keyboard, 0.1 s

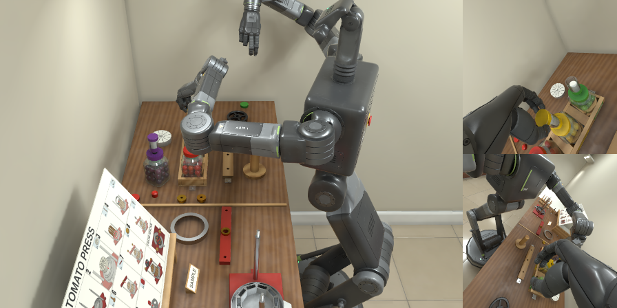R 85 818 1632, -2 100 0, -8 0 -100, 26, tips 15 26 124, 23 67 125, 7 67 125, -10 40 65, -21 39 59. L -141 960 1444, 0 100 0, 91 0 -42, 29, tips 15 -23 124, 24 -67 125, 6 -68 125, -10 -42 56, -22 -42 51. Base. Camera 1191, 0 63 78, 100 0 0

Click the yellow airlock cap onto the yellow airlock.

L> d1 f3 x15
